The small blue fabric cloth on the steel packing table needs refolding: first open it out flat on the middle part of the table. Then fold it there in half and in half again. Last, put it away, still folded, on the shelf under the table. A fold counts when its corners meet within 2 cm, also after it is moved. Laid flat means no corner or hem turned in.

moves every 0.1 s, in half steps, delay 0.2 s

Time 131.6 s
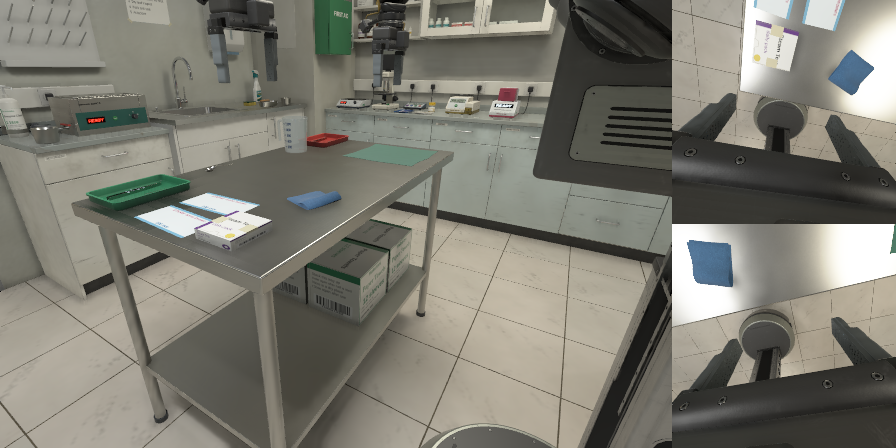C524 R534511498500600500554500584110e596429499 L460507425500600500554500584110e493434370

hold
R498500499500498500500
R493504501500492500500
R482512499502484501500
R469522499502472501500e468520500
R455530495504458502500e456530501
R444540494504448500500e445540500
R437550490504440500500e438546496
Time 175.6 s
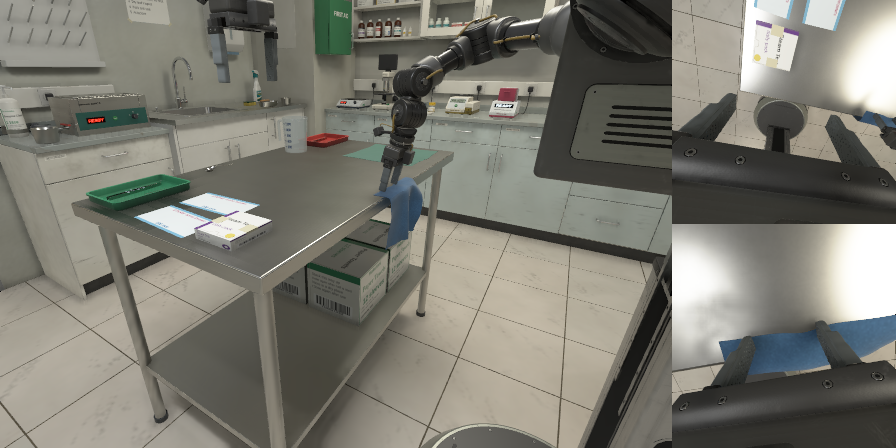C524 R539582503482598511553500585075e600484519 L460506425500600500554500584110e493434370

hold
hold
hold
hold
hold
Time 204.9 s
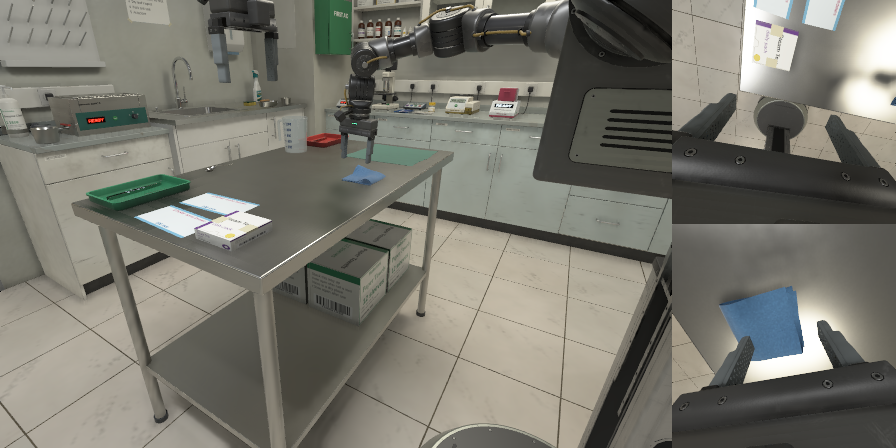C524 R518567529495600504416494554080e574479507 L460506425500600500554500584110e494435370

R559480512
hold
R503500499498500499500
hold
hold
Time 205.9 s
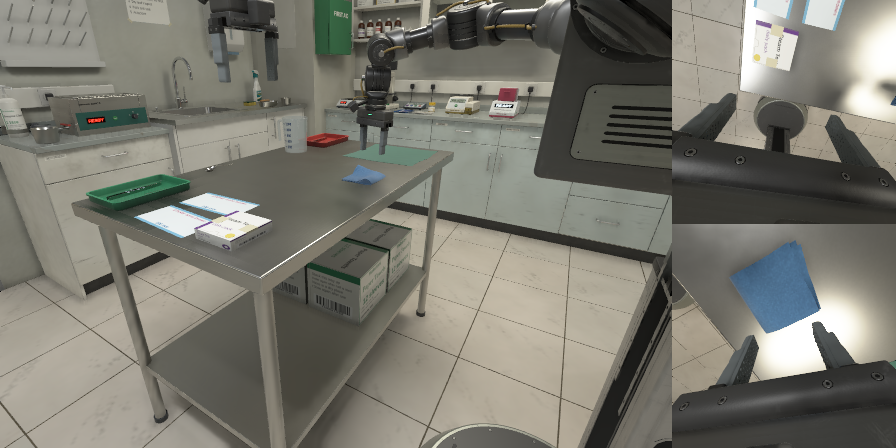C524 R529563533497600502436496576060e587475514 L461506425500600500554500584110e493434370

R476516514498592504500e472520489
R479518513498590504500e470524484
R477520512498592504500e468530483
R476518514498592504500
R477518512496586503500
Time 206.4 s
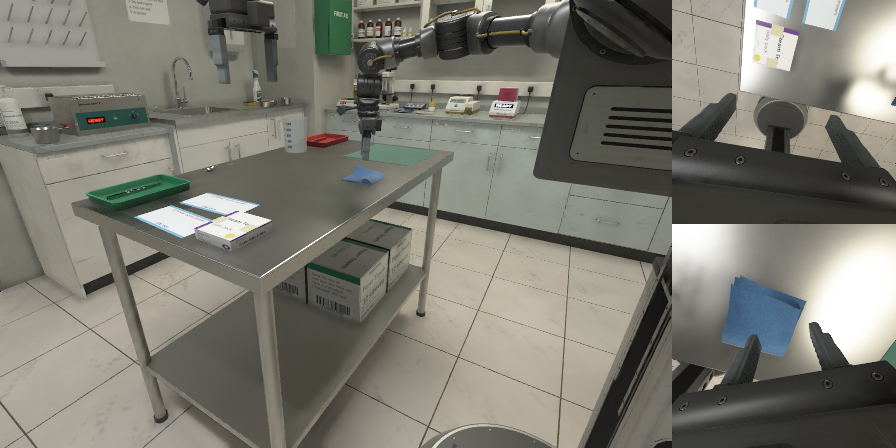C524 R523568536496600502508498600060e579481510 L460507425500600500554500584110e493435370

R487512507497556501500
R495504502499524502500
R500500500
hold
hold
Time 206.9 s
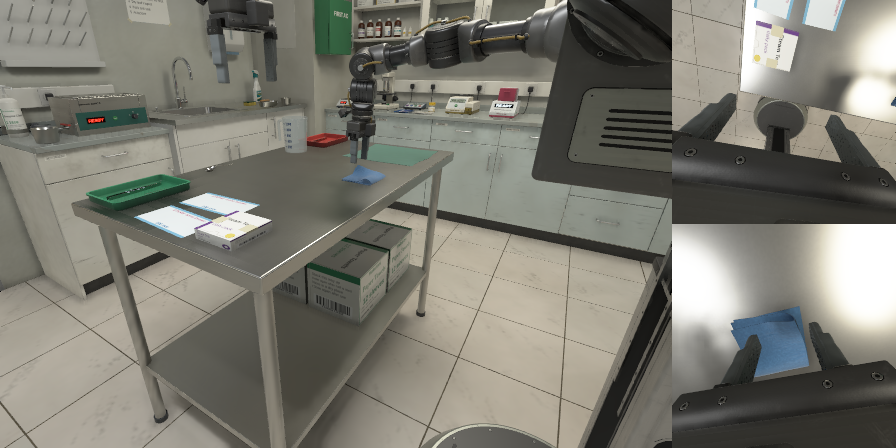C524 R519571538496600502555501584060e572487506 L460507425500600500554500584110e493435370

R500518500
R500538500
R500550500
R500546500
R500530500
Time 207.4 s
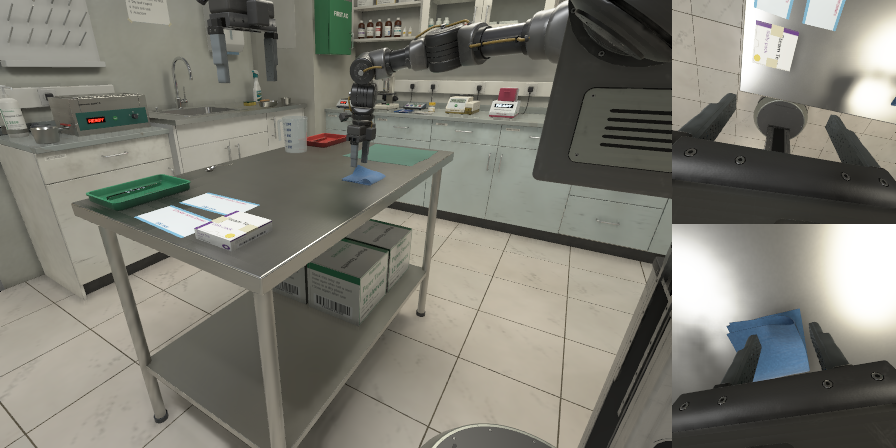C524 R519575538495600502554501584060e572489506 L460507425500600500554500584110e493435370

hold
hold
R500498500500500500460
R500500500500500500460
R500500500500500500460
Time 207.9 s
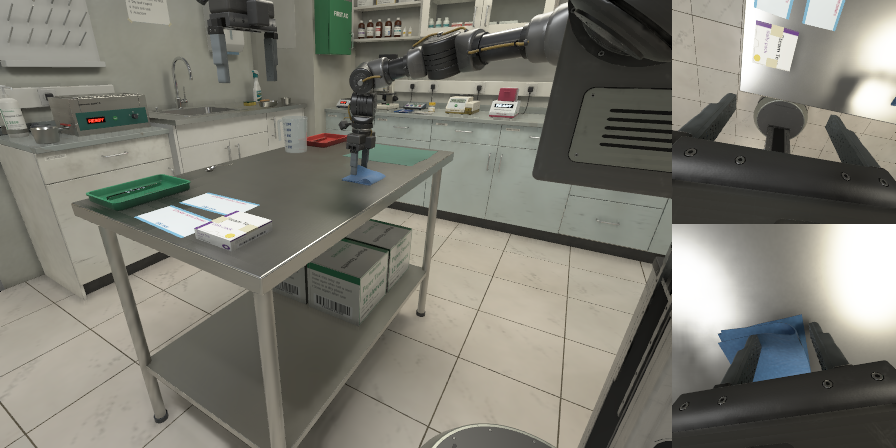C524 R519581538495600502554501584060e571493504 L460506425500600500554500584110e493435370

R500500500500500500460
R500498500500500500490
R501498498500500500484
hold
R500500500
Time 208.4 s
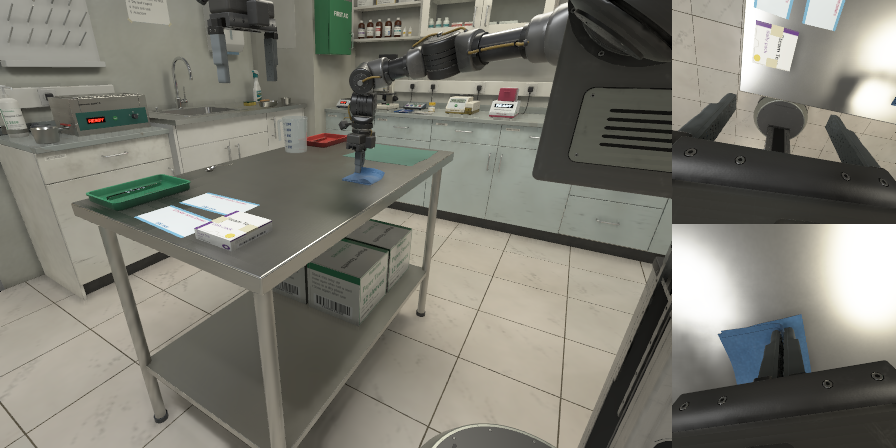C524 R519581539495600502554501584004e571493504 L460507425500600500554500584110e493435370

hold
hold
hold
R501498503
R502498508
R503498511
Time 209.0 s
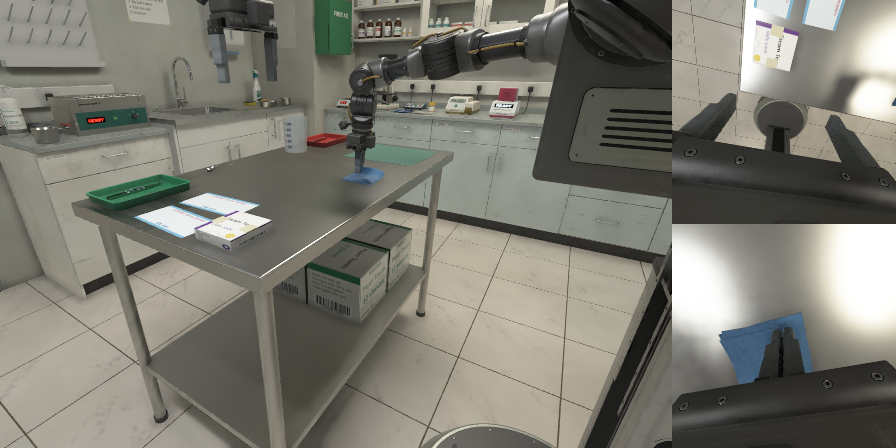C524 R519581539495600502554501584002e571493504 L460507425500600500554500584110e493435370

R503498511
hold
hold
R500500500
hold
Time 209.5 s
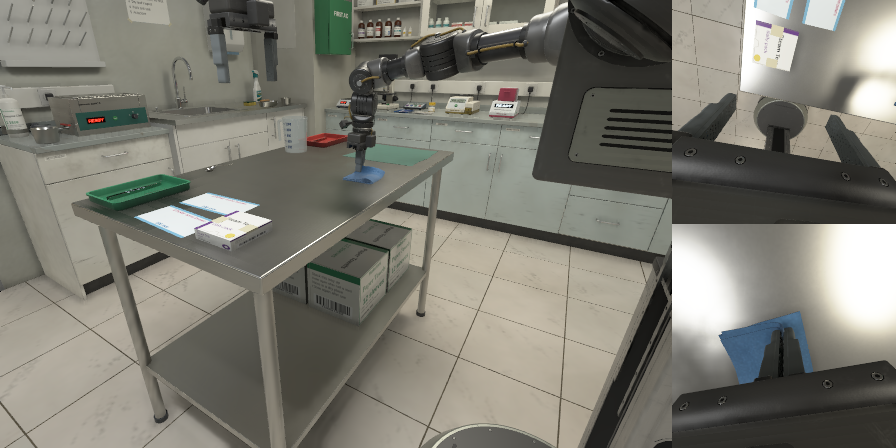C524 R520580541495600502554501584002e569493503 L460506425500600500554500584110e493435370

hold
R501500503
R501500507500500500518
hold
hold
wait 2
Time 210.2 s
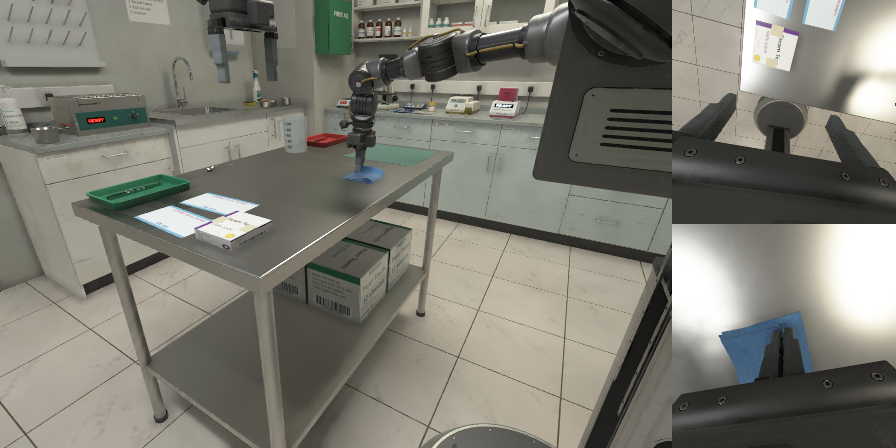C524 R520580542495600502554501584009e568494502 L460507425500600500554500584110e493435370

hold
R502498501500500500510
R507498508
R514498517
R520500522
